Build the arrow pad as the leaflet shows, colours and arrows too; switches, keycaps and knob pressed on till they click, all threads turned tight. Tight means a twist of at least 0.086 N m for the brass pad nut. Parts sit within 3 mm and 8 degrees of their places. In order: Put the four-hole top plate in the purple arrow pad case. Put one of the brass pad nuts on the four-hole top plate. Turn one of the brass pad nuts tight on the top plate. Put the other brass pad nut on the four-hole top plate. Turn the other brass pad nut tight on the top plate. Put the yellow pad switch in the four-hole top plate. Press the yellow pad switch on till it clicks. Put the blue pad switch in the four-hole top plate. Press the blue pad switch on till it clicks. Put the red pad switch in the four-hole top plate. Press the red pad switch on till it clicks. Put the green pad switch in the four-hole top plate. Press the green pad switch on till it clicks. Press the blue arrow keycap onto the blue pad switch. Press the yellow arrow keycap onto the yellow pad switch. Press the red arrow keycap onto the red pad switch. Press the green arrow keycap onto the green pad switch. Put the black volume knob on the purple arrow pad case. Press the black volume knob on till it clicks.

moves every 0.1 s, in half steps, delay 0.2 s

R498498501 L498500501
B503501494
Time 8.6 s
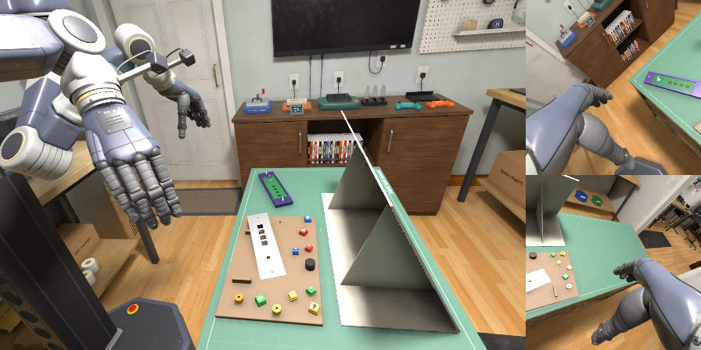C529 R455550334504600504562500421096t515488623i521606624m504606625r487607622l472604602e409494280 L448554421506599488466491406096t515512623i521394624m504394625r487393622l472396602e379545372

B509503480
B517506462
R503502501 B523507449
B526508443
B525508446
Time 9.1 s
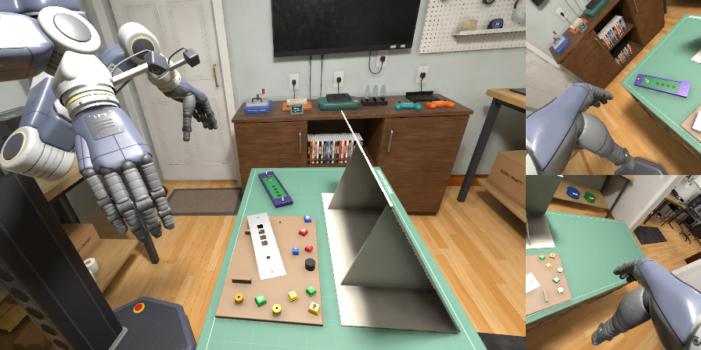C529 R455549326505600503555500417096t515488623i521606624m504606625r487607622l472604602e407494277 L456553413505599488459491409096t515512623i521394624m504394625r487393622l472396602e383545370

B521507456
B513504473
hold
L492496506
hold
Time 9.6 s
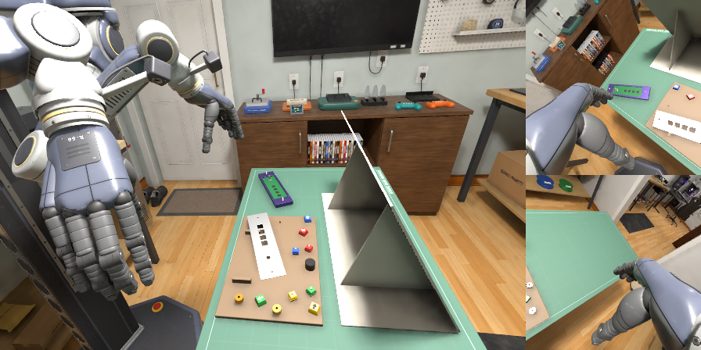C529 R457550309504600503542501409096t515488623i521606624m504606625r487607622l472604602e400494268 L471554395502599488445491417096t515512623i521394624m504394625r487393622l472396602e392545364

hold
hold
hold
hold
hold
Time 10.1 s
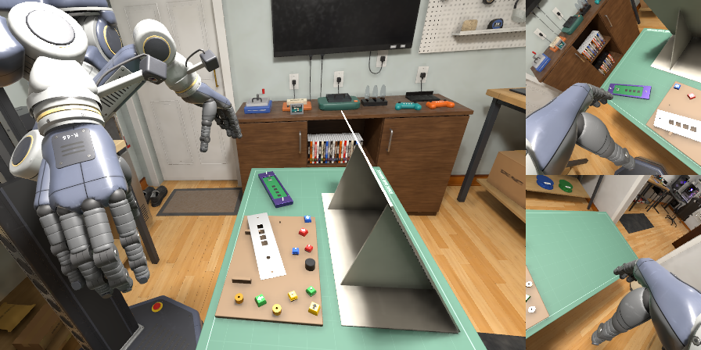C529 R456550309505600503542500409096t515488623i521606624m504606625r487607622l472604602e400494268 L470554396503599487445491417096t515512623i521394624m504394625r487393622l472396602e392545364

hold
hold
R496500493494494499500 L513492494
R491502482488488496500 L531484482
R481504467479480490500 L555474466498502501500
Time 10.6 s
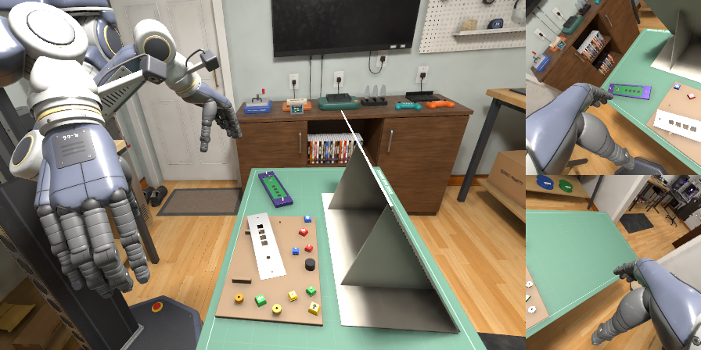C529 R456550309505600502542500409096t515488623i521606624m504606625r487607622l472604602e400494268 L470553396503599487445491417096t515512623i521394624m504394625r487393622l472396602e392545364

R474504453471472485500 L574464456
R467504443467468479500e435472464 L584456449498502501500
R465506439465464475500e426468465 L589454446498502501500e575432472
R464506438466464474500e415472465 L591452445498502501500e574430482
R464506438470464472500e407476468 L592454444498504501500e577432490
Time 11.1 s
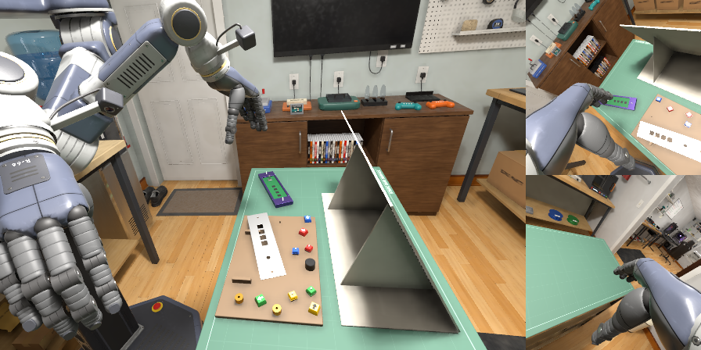C529 R451551296520596481560472425096t515488623i521606624m504606625r487607622l472604602e390490261 L489545384500599487445489418096t515512623i521394624m504394625r487393622l472396602e407535357

R464508442471466471500e403484476 L592460447e575438501
R469506449477470472500e407492482 L593464448497502499500e579438510
R477504462484478479500e422504487 L593470448496502501500e579436518
R485502477488486486500e442512492 L591476449497504502500e578434528
R493498493494492492500e469510497 L586480453497504502500
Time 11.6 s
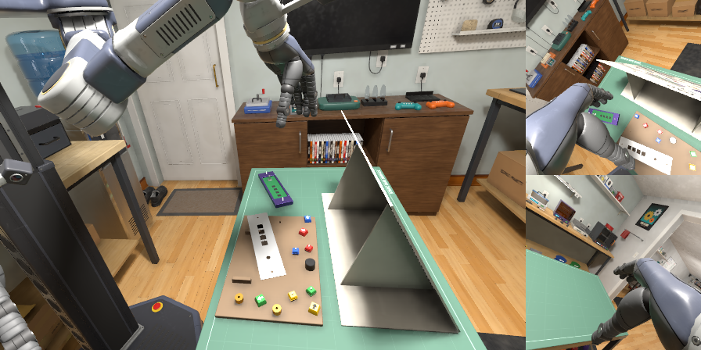C529 R443553279550580468568440457096t515488623i521606624m504606625r487607622l472604602e365484254 L515533369498599486443488419096t515512623i521394624m504394625r487393622l472396602e428516355

R498498501 L580482457496502501500
L559486466496502501500
R499498503 L538490477
L518494488
hold
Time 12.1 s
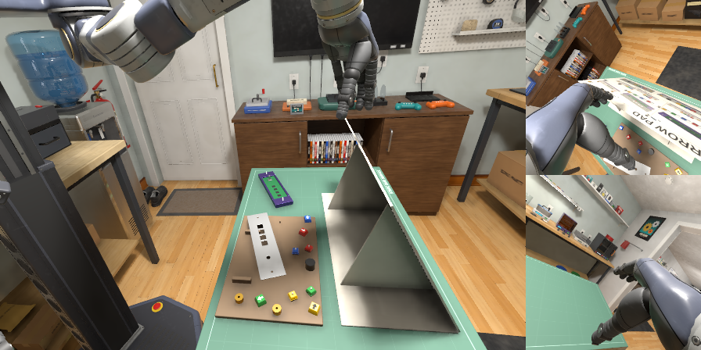C529 R442553277556577468567436462096t515488623i521606624m504606625r487607622l472604602e356486253 L535528357496599485441485420096t515512623i521394624m504394625r487393622l472396602e448498365

hold
hold
hold
hold
hold
R499498506 L496500508
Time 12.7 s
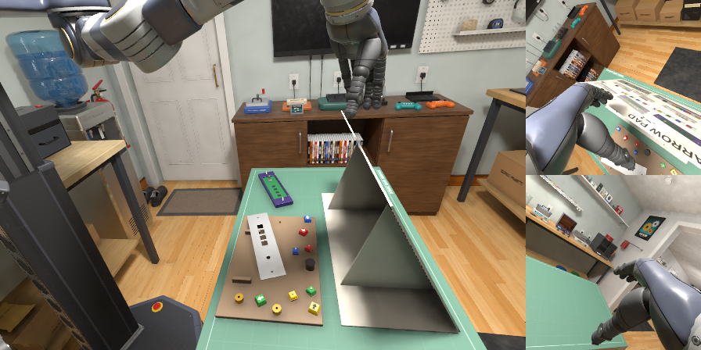C529 R442553277556577468567436462096t515488623i521606624m504606625r487607622l472604602e356486253 L537528356496599484441485421096t515512623i521394624m504394625r487393622l472396602e451495368

hold
hold
hold
Lt501499500i500499500
Lt524485503i501491496m500495499r500499500
Lt552455494i503480490m500483497r499490497l499497498
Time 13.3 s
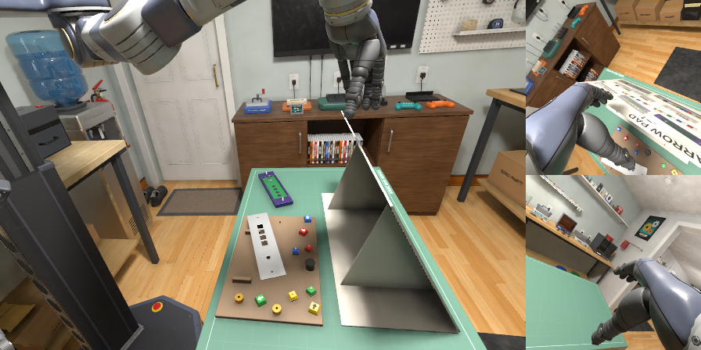C529 R442553277556577468567436462096t515488623i521606624m504606625r487607622l472604602e357486253 L537528356496599484441485421096t515512623i521394624m504394625r487393622l472396602e451496368

Lt557427475i505465476m500470490r498479491l496495496
Lt528413457i505469475m500463481r496475486l491488490
Lt493428458i503483484m500473482r496475482l489482483
Lt480458475r497485487
Li500501501r499495496l497496495
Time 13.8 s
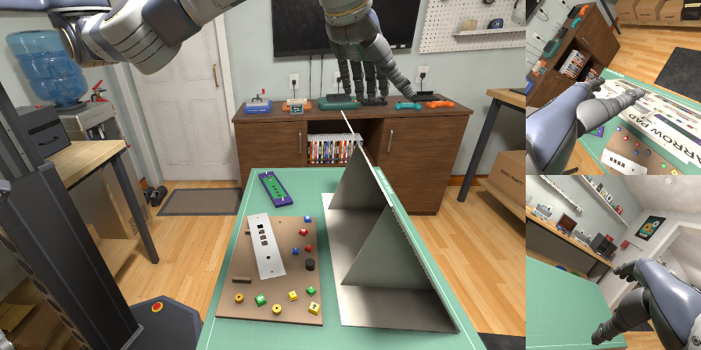C529 R442553277556577468567436462096t515488623i521606624m504606625r487607622l472604602e357486253 L537528356496599484441485421054t579426592i526359600m504356611r484369610l466389598e451496368

Lt493500502i495515514m500512509r500504504l499498498
Lt494515510i490546528m500554522r502533518l501513510
Lt487529512i492576526m501594499r505580508l507549514
Lt476540505i496575511m502588465r507592468l515576490
Lt469541494i499546500m502549450r505561450l514563460
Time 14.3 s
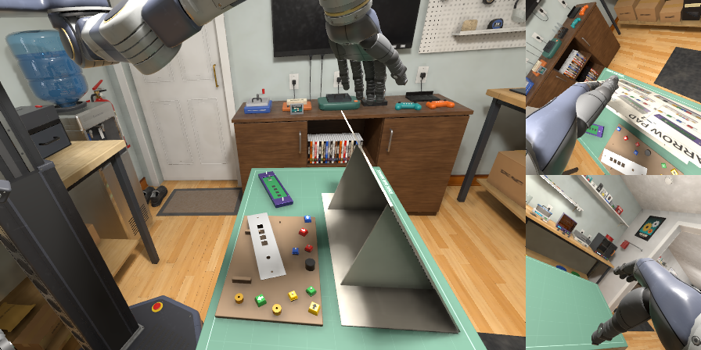C529 R442553277556577468567436462096t515488623i521606624m504606625r487607622l472604602e357486253 L537528356496599484441485421007t556408585i519388621m504386624r484381616l462388597e451496368

Li501522496r503519458l514526459
Lt489513495i500507498l504503478
Lt495503498i500503499r500500494l500500493
L493502504500502500500t497502499i500502499l500500496
L482508509502506499500
